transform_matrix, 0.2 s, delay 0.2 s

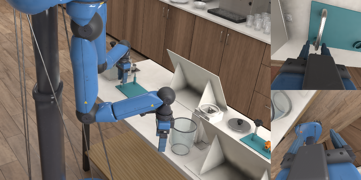R 390 -214 163, 0 0 -100, 0 -100 0, 94. L 223 521 64, 0 0 -100, 52 -85 0, 41. Base. Camera 200 -1380 1067, 5 87 -49, 100 -2 6
right matrix: 1.000 0.003 0.003 0.390 0.003 -1.000 0.002 -0.214 0.003 -0.002 -1.000 0.163; gripper: 0.094
left matrix: 0.852 0.524 0.000 0.223 0.524 -0.852 0.001 0.521 0.000 -0.001 -1.000 0.064; gripper: 0.041
base: 0.000 0.000 0.000

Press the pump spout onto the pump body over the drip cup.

left matrix: 0.852 0.524 0.001 0.223 0.524 -0.852 0.004 0.521 0.003 -0.003 -1.000 0.043
